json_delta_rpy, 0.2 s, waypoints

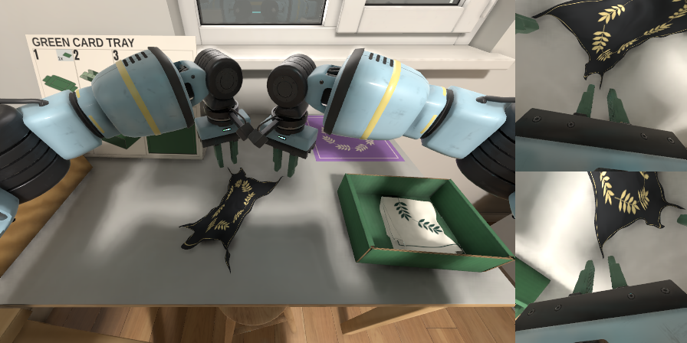R 581 -66 815, -1 -3 -100, 57 82 -3, 26. L 610 77 816, 0 3 -100, -43 90 3, 25. Base. Head 0 46. Camera 241 0 1153, 70 0 -72, 0 -100 0

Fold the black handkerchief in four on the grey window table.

{"right": {"position": {"x": 0.1, "y": -0.1, "z": 0.3}}, "left": {"position": {"x": 0.1, "y": 0.2, "z": 0.2}, "rotation": {"roll": 0.0, "pitch": 0.0, "yaw": 0.1}}, "base": {"forward": 0.0, "left": -0.1, "turn_left": 0.0}}
